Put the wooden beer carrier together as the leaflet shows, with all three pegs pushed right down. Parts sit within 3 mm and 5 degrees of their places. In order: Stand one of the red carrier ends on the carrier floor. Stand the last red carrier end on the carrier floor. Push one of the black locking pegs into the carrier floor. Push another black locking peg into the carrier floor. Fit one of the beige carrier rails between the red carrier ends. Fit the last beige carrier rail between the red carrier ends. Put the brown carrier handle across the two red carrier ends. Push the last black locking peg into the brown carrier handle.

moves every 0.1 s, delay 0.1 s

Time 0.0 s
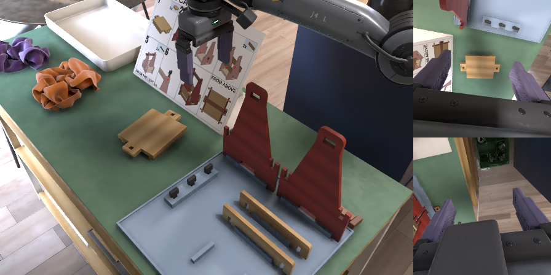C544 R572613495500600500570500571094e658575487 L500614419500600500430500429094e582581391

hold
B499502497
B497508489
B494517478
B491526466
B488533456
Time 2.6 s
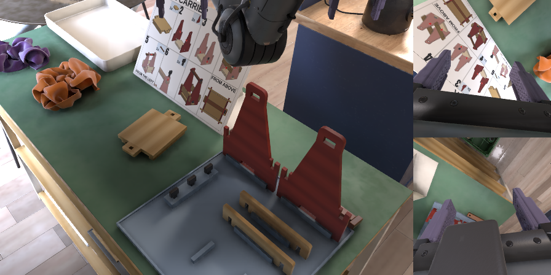C544 R588613478500600500600500498094e642575411 L484614478500600500400500502094e520581399

hold
L493513493500502500500
L486526486500504500495
L486528485499504500500
L488522488500503500472
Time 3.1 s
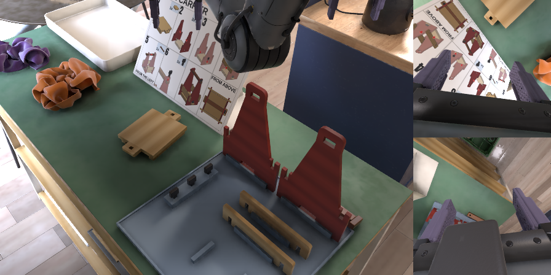C544 R588613478500600500600500498094e642575410 L480621474500600500400500505094e521582397

L490515492500503501500
L493512493
L491515491500503500500
L486521487500505500500
L480528482500507500500
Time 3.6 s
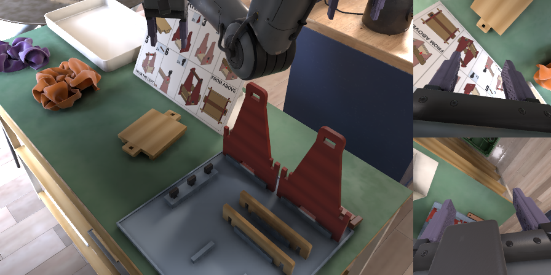C544 R588613478500600500600500498094e642575410 L475630469500600499401500512066e523583394

L476534478500510500500
L475535475499512501500
L475535474500512501500
L476535472500513500500
L480535470500513500500
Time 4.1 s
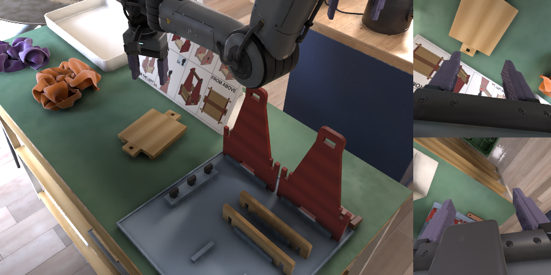C544 R588613478500600500600500498094e642575410 L462649455499600499405500532066e523584390

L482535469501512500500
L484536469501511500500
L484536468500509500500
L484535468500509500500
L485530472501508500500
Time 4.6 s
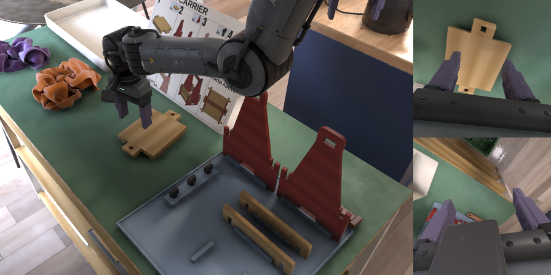C544 R588613478500600500600500498094e642575410 L453669438500600499414501551066e521584386

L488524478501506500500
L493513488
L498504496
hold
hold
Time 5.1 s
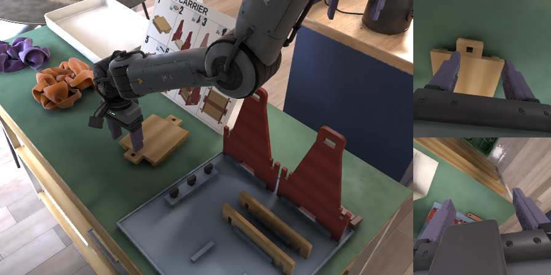C544 R588613478500600500600500498094e642575410 L449678430500600500418500557066e516583383

hold
hold
L512500509499500499500
L523501520498499499500
L532502528498498500500
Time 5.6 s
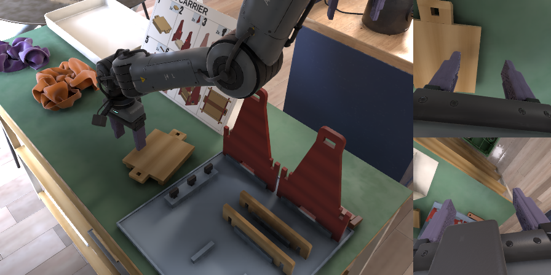C544 R588613478500600500600500498094e642575410 L452678432501600499418501557066e516583384

L535502530499497500500
L538501529501497500500
L539499527502497500500e524503505
L535498520
L529498515501499501500
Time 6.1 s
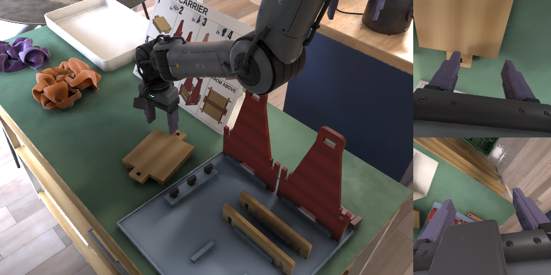C544 R588613478500600500600500498094e642575410 L472678448501600500415501553066e526585388

L515499507
L506500502
hold
hold
L485500495
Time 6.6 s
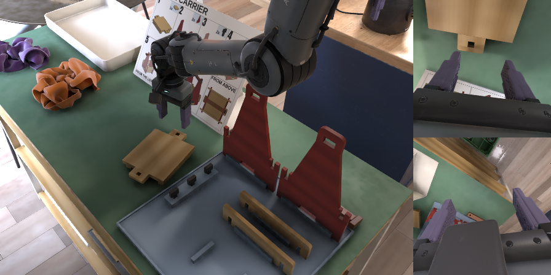C544 R588613478500600500600500498094e642575410 L477677451500600500415500552066e530586387

L470500489499500499500
L462498483
L462497478499501499500
L466499470
L471500464
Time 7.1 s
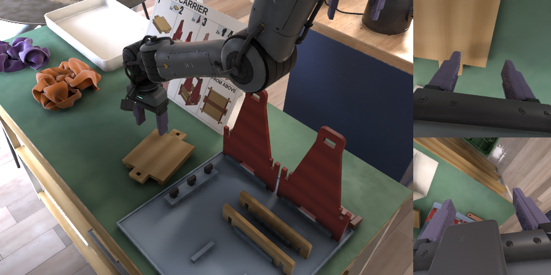C544 R588613478500600500600500498094e642575410 L461677442501600499415502553066e522584388

L480501458
L487501456500499501500
L496500455501499501500e517506477
L503498456501499500500e524506478
L509497461e524504479
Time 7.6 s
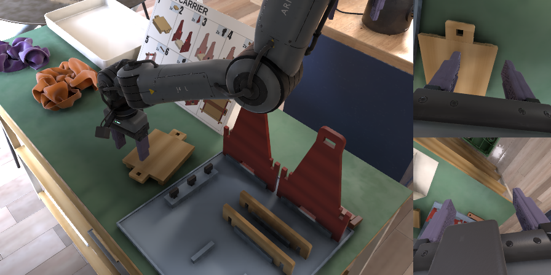C544 R588613478500600500600500498094e642575410 L454677419501600500415501552066e524586378

L510497470500499501500
L507498483
hold
hold
hold
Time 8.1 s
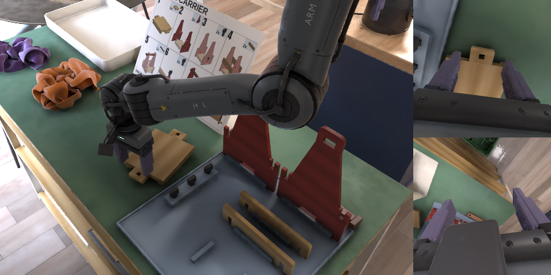C544 R588613478500600500600500498094e642575410 L458676408500600500414500551066e533587371

L500510501
L500520501
L500522501501500500500
L500520500
L500519500
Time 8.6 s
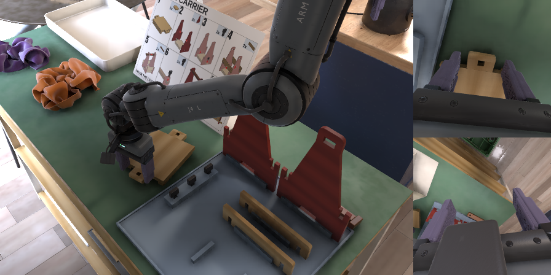C544 R588613478500600500600500498094e642575410 L458683408500600501414500551066e530587372

L500517500
L500510500
hold
hold
L500500500500500500460
L500500500500500500460
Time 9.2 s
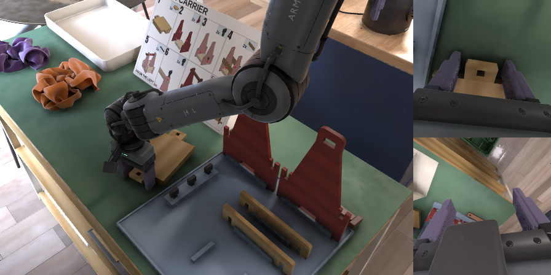C544 R588613478500600500600500498094e642575410 L458689408500600501414500551066e526586373

L500500500500500500460
hold
hold
L500500500500500500460
L500500500500500500460
L500500500500500500490
L500500500500500500490
L500500500500500500490
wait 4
L494496507500508500500
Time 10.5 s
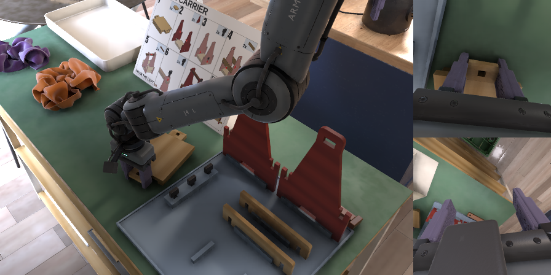C544 R588613478500600500600500498094e642575410 L458689408500600501414500551043e526586373

L488494514500515500500
L486498516501516500500
L490503514501514499500
L495503508501508499500
hold
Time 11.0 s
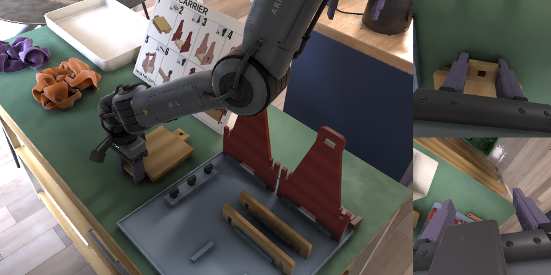C544 R588613478500600500600500498094e642575410 L453689414500600500428500569043e517585375

hold
hold
L500500500500500500516
hold
hold
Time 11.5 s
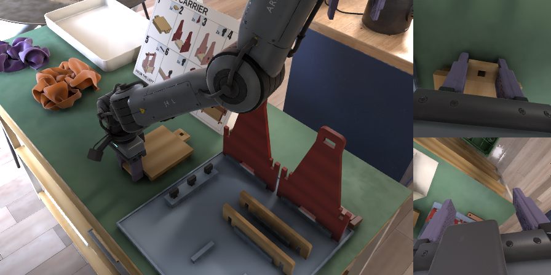C544 R588613478500600500600500498094e642575410 L452689415500600500429500571043e516584376

hold
hold
hold
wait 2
L500485501
L500470501
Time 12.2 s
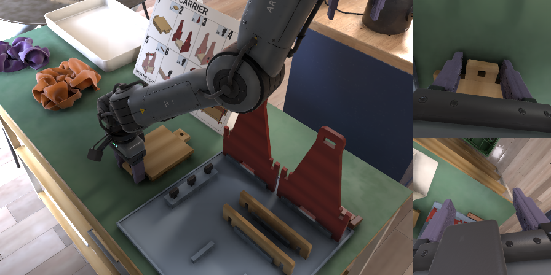C544 R588613478500600500600500498094e642575410 L452689415500600501429500570059e516584376

L500462502498497500500
L500462505496494501491
L500468508495492502500
L502476510495490503482
L505480513495489503500
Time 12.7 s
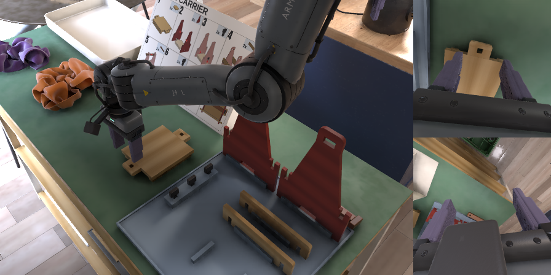C544 R588613478500600500600500498094e642575411 L452671417499600496424502565059e524586372

L508480516496488503500
L515476524497484504500
L523472530497480506500
L530472531499478506500
L533474528501477506500
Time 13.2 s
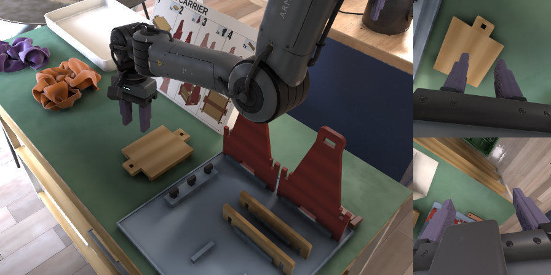C544 R588613478500600500600500498094e642575410 L459658428493599487409499541041e525586372

L538477524503477506500
L540479519505477506500
L542481511506477505500
L544482504508477505500
L545482496509478504500e494495471
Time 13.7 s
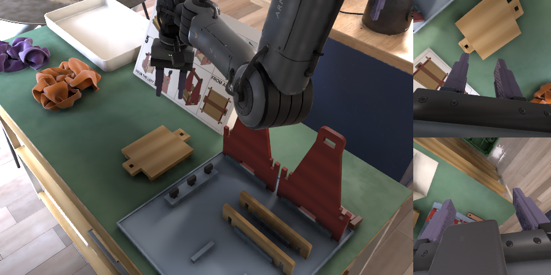C544 R588613478500600500600500498094e642575411 L480645441487599490401486497041e525586365

L545481489510479503500
L543479483511480502500
L542479478511481501500
L539478474511483500500
L535476472511485500500
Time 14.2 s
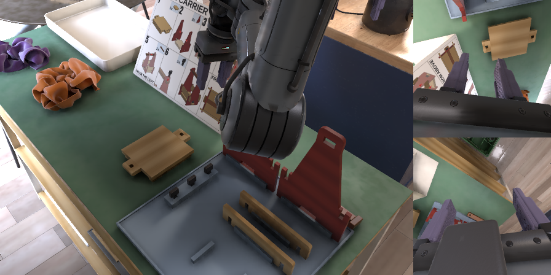C544 R588613478500600500600500498094e642575411 L505634435482598503412485456041e518580346

L531475470510487499500
L528475471510489499500
L525477474509490498500e435455505
L519479478507492498500e440455518
L514485484504496498500e459467519
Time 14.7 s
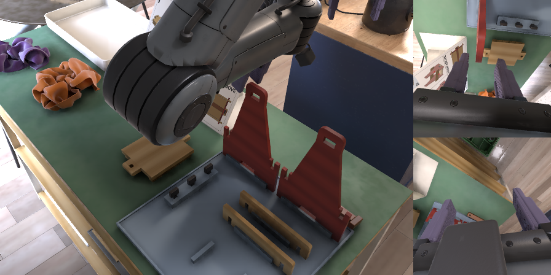C544 R588613478500600500600500498094e642575410 L522621419480597517426497433041e487559337

L506493494502499499500e484485509
Le500499499
hold
hold
hold
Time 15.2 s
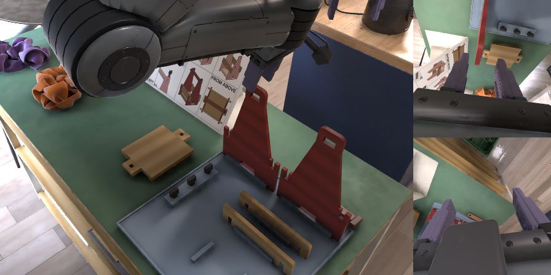C544 R588613478500600500600500498094e642575410 L526617415481596520428500430041e476550342

L500512503
L501524505
L501529505
L498531505
L497532503
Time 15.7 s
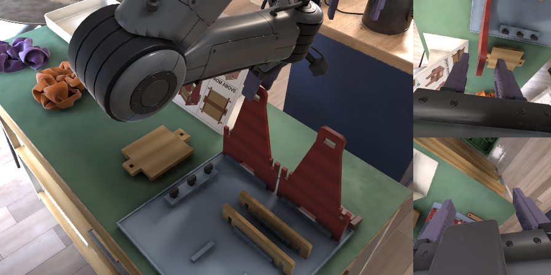C544 R588613478500600500600500498094e642575410 L526625417481596520428500430041e485557337

L498529502
L498517501
hold
hold
L500500500500500500460
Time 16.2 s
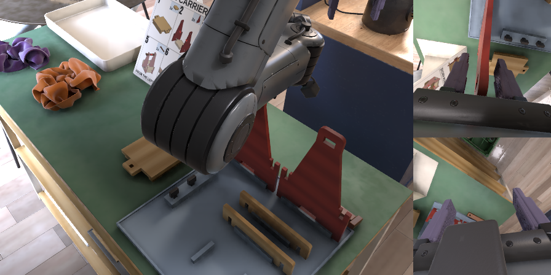C544 R588613478500600500600500498094e642575410 L525637418481596520428500430041e501563328

L500500500500500500460
L500500500500500500460
L500500500500500500461
hold
hold
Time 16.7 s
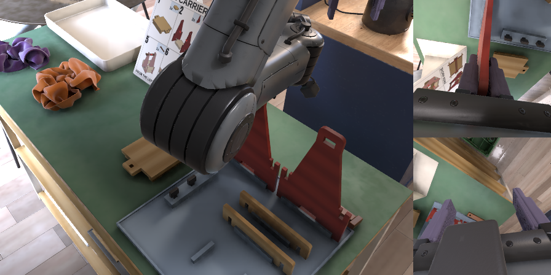C544 R588613478500600500600500498094e642575410 L525637418481596520428500430013e501563328

hold
hold
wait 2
L500493500
L500487500
L499485501
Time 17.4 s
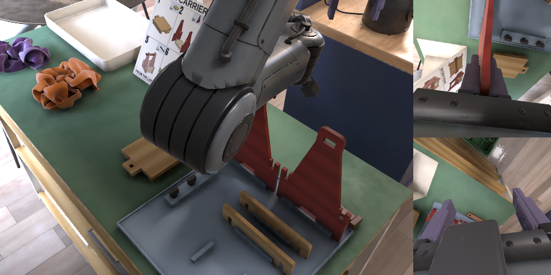C544 R588613478500600500600500498094e642575410 L525636418481596520428500430013e500563329

L500486500
L500491500
L499496501
hold
hold
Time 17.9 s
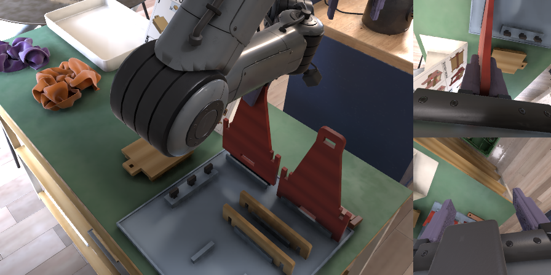C544 R588613478500600500600500498094e642575410 L525630418481596520428500430013e494561331

L510494510
L519489519499500502500e463502562
L510481528498499505500e474505561
L499475532497498506500e497512543
L483475525497498505500e505509517
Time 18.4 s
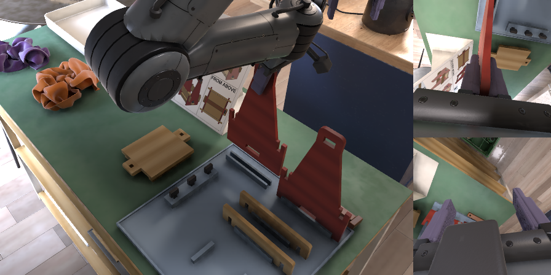C544 R588613478500600500600500498094e642575411 L529626425477596518429496430013e482562351

L462478515498498505500
L449481503498499504500
L447483497499499503500
L448484493
L447484492500500502500
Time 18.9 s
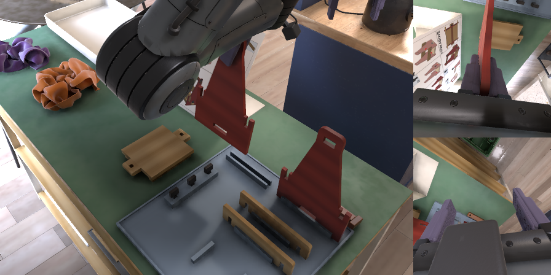C544 R588613478500600500600500498094e642575410 L509614431470595513431488428013e486563347

L447484489499500502500
L448483487500499502500
L449482485
L449483483
L450487482501500499500e535520509
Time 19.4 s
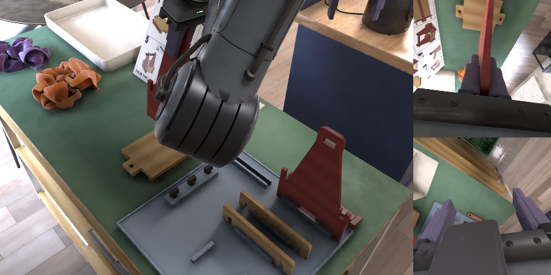C544 R588613478500600500600500498094e642575410 L481605424469594512432487428013e505569334

L451494480502500497500e535523521
L456510483502501497500e539526534
L463528486502502496500e544528550
L470541492503501495500e542524564
L474546497502501496500
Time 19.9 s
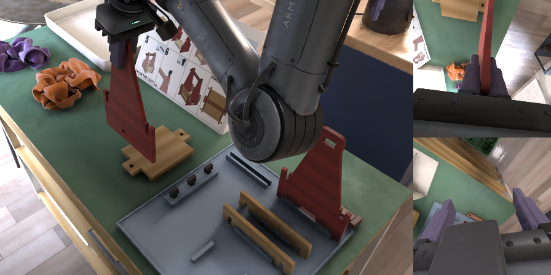C544 R588613478500600500600500498094e642575410 L457608413475595516430494428013e527583350

L478544499501501497500
L482539500501500498500
L489526501500500499500
L496510502
hold
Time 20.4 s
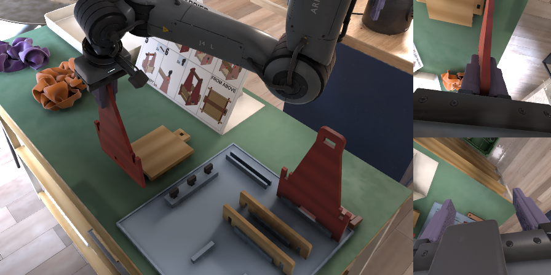C544 R588613478500600500600500498094e642575410 L447629412481596520429501429013e538586386

L499499500500500500500
hold
hold
L500507500
L500517501
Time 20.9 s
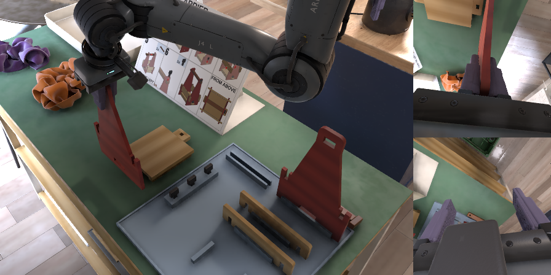C544 R588613478500600500600500498094e642575410 L447630412481596519429500429013e538586386

L502520503
L503517502
L503512502500500500500
L504506504
L507502507
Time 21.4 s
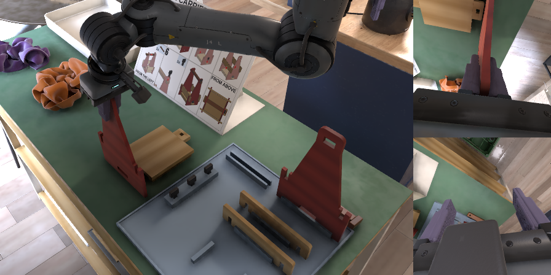C544 R588613478500600500600500498094e642575410 L447638413481596520429500429013e542583398

L509501508
L509500508501500499500
L509500508
L508501507
L506501506
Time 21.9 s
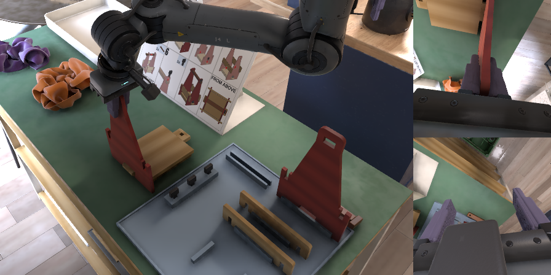C544 R588613478500600500600500498094e642575410 L451639417481596520429501429013e546583399

L504501504
hold
hold
L500500500
L499501499500501499521
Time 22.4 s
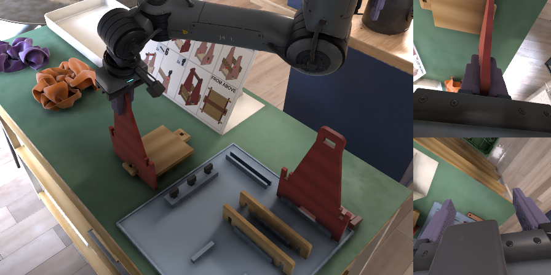C544 R588613478500600500600500498094e642575410 L453639418480596520429500429013e547583399

hold
L500501499500500500500
hold
hold
hold
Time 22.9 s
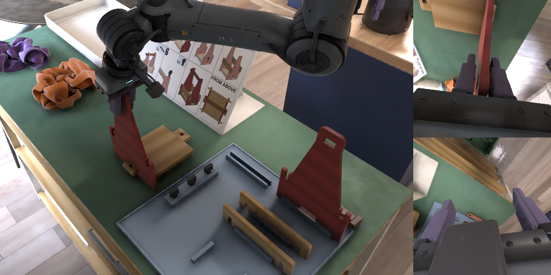C544 R588613478500600500600500498094e642575410 L453639418481596520429500430030e547583399

hold
hold
L500484498
L501468497
L501463495
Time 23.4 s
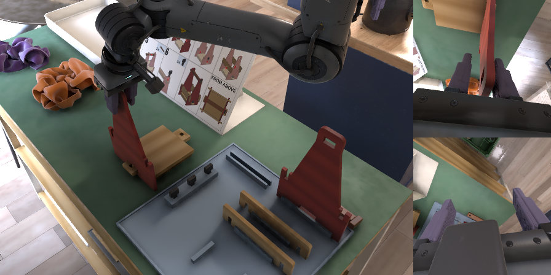C544 R588613478500600500600500498094e642575410 L453634418481596520429500430034e546584395

L504463498500500500500
L509461505500502503500
L515460512500504506508
L522465516500505509500
L528472516499505511500
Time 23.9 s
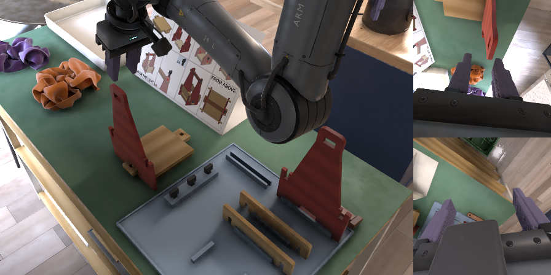C544 R588613478500600500600500498094e642575410 L458613420474595519427494432034e531586361

L532484509499503510500
L533494503499501509500
L533499500500500509500
L530505496500501507500e442457475
L527511494500501504500e453462489
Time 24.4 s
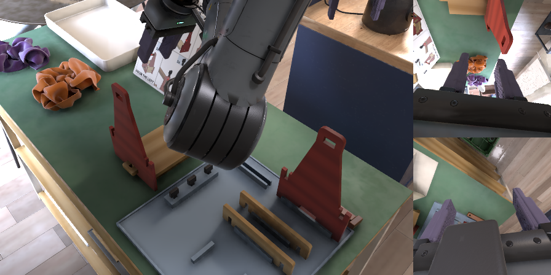C544 R588613478500600500600500498094e642575410 L474608423457589517427477435042e505569334

L527513494500501503500e449460504
L528515493500502502500e442455521
L531523489500504501500e446458537
L535529487499505500500e455463548
L533532485498508499500
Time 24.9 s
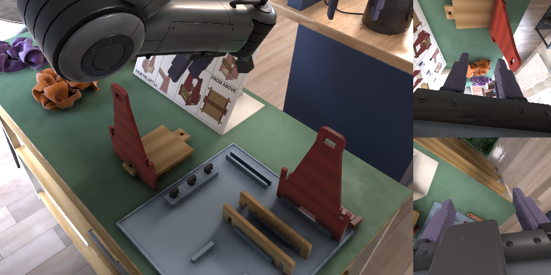C544 R588613478500600500600500498094e642575410 L490618419453586519426473438042e473545341

L532533486498511497500
L534536484498514495500e492497530
L533537484497518494500e498503518
L531535485496521492500e504507500
L531531486496523491500
